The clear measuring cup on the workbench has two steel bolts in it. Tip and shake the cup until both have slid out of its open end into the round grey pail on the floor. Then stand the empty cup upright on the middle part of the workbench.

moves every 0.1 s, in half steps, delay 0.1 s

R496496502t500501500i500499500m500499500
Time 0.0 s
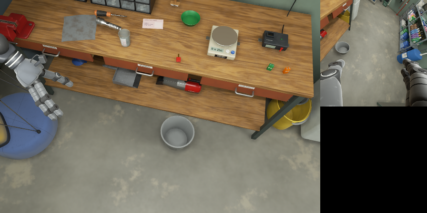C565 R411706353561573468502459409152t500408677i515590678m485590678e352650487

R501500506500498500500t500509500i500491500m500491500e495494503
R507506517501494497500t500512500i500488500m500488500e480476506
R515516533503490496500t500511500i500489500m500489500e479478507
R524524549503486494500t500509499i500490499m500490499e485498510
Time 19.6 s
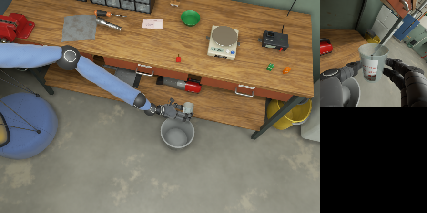C565 R544863411587547517539456419054t500459676i515536678m485535678e386755432

R498500501
R498508501e500526482
R496518500e501534484
R496526500e500544487
R498532501e500550482
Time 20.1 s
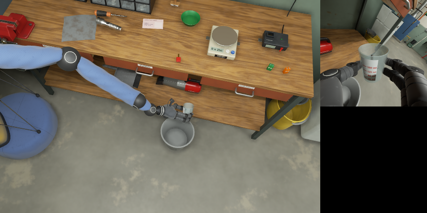C565 R544867411587547517539456419054t500459676i515536678m485535678e386758432

R497542499e500560479
R497548499e499566476
R497550499e499566476
R496546502e499562478
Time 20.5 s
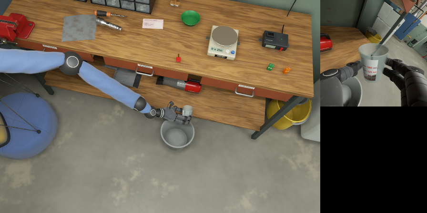C565 R544876411587547517539456419054t500459676i515536678m485535678e386767431

R496538502e500556482
R496536502e500556482
R498534501e500554482
R498536501e500556482
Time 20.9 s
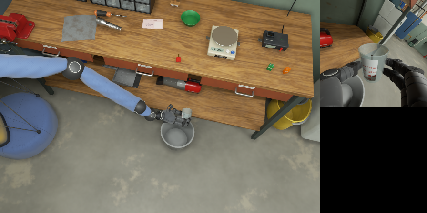C565 R544886411587547517539456419054t500459676i515536678m485535678e385777431

R498540501e500556482
R497542499e500558482
R497540499e500558482
R498536501e499554485
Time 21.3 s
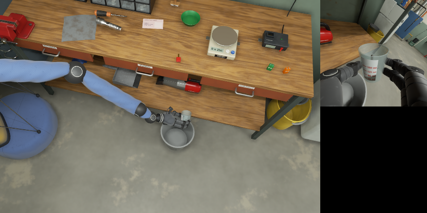C565 R544896411587547516539456419054t500459676i515536678m485535678e385787430

R498536501e499554485
R498538501e501556484
R497540499e499558485
R497542499e499558485
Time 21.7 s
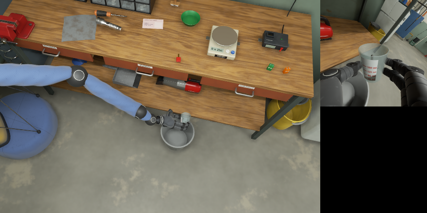C565 R544904411587547517539456419054t500459676i515536678m485535678e386796430

R498542501e500558482
R498542501e500558482
R498540501e499558485
R496540500e499558485
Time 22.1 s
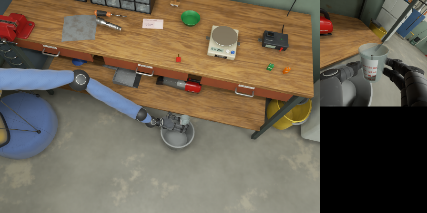C565 R544915411587547517539456419054t500459676i515536678m485535678e386806430

R497538499e499554485
R498538501e499554485
R498534501e501552488
R498526501e502544495
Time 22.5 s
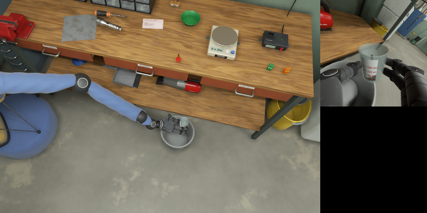C565 R544925411587547517539456419054t500459676i515536678m485535678e386816430

R498516501e501534493
R497508499
hold
hold
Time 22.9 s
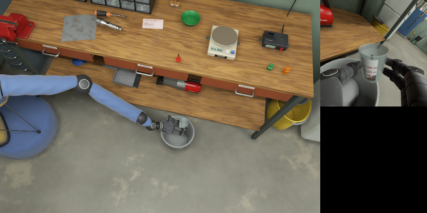C565 R544930411587547517539456419054t500459676i515536678m485535678e386821432

R497498499498500501500
hold
R498496501
R498496501497498499500
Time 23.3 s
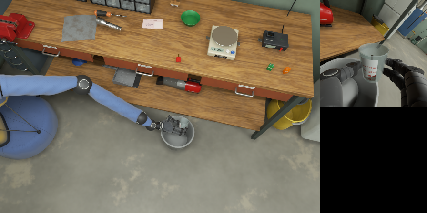C565 R544930411587547516539456419054t500459676i515536678m485535678e386821432

R498496501489494497500
R497498499477488494500
R497500499462480493500
R499502498450472490500
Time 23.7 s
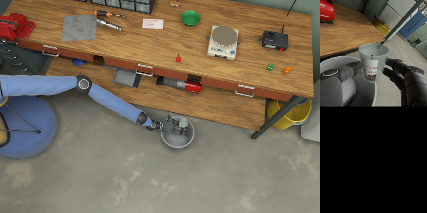C565 R544930411587547516542449425054t500459676i515536678m485535678e385823432

R498504501439468487500e476556485
R497504504433464486500
R497502504432462486500
R497504499432464486500
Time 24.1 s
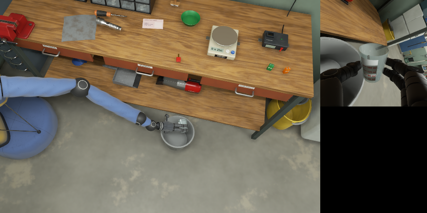C565 R544932411587547516550421464054t500459676i515536678m485535678e380833433

R497504499431464485500e478554471
R498504501433464486500
R498502501436464486500
R498504501437466488500
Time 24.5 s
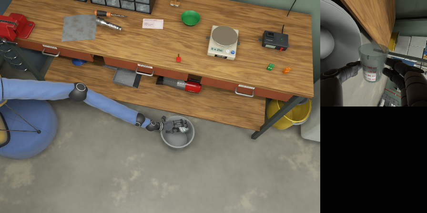C565 R544933411587547516545412515054t500459676i515536678m485535678e374843430

R497504499443470487500
R497502499451474490500e492526464
R497500499461478491500
R498496501471484493500
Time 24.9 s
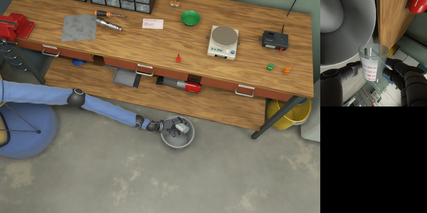C565 R544935411587547516529426561054t500459676i515536678m485535678e370852425

R497498499477488494500
R503490496485492497500
R518466486494496497500
R518464486
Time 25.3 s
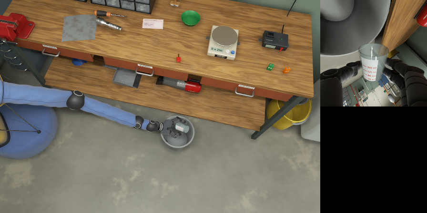C565 R544936411587547516518440578054t500459676i515536678m485535678e368854422

R496496502
R483518511
R501492497500500500500
R513470486
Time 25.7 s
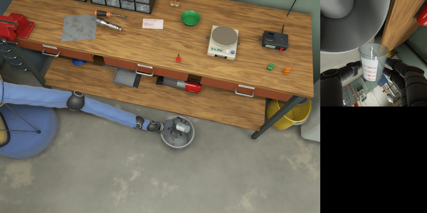C565 R545935410587547516517441579054t500459676i515536678m485535678e369854422

R496496500e509492491
R477526517
R483520516
hold
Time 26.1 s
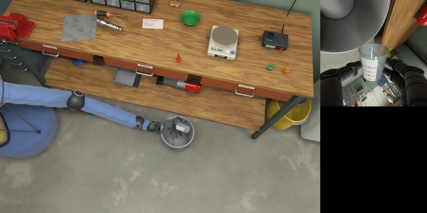C565 R545935411587547516517441579054t500459676i515536678m485535678e369854422

hold
R497494499
hold
R498494501503502501500
R498490501511506503500
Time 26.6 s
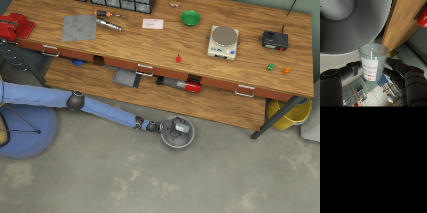C565 R544936411587547516517441579054t500459676i515536678m485535678e368854422

R498482501522512504500
R498476501538520507500
R497472499550528510500
R498464496560534511500e522454533
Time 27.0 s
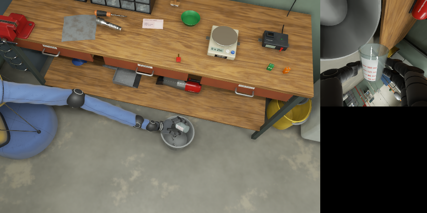C565 R544934411587547516526429566054t500459676i515536678m485535678e369852426

R498462501567536512500e528446535
R499460503570536513500e530440531
R497464499567536512500e531438524
R498462501567538512500
